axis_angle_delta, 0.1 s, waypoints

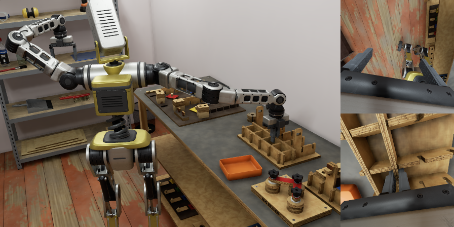R -144 -732 905, 0 0 -100, 38 -93 0, 8. L 319 316 1220, 0 0 -100, 0 -100 0, 110. Base. Camera -1603 -287 1713, 91 2 -41, 0 -100 -6

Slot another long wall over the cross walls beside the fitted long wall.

right position: 0.0 0.0 -1.0; rotation: 0.74 -0.52 0.42 0.3; gripper: 0.0
left position: 0.1 -0.1 0.0
base: 0.0 0.0 0.0
